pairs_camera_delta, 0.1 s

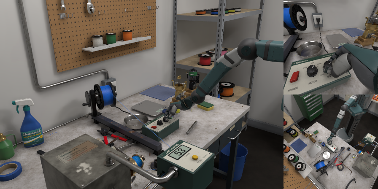R 142 135 1452, -59 80 14, -18 -30 94, 13, tips 17 26 124, 16 63 125, 7 45 63. Base. Camera 1546, -3 -93 -37

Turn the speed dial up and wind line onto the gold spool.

position x=-2 y=+0 z=-1 rotation rx=-0.3 ry=+0.0 rz=-0.3 grip=-13 thumb thumb_x=+5 thumb_y=+38 thumb_z=-17 index index_x=+5 index_y=-27 index_z=-12 middle middle_x=+0 middle_y=+0 middle_z=+0 | base forward=+0 left=+0 turn_left=+0.0
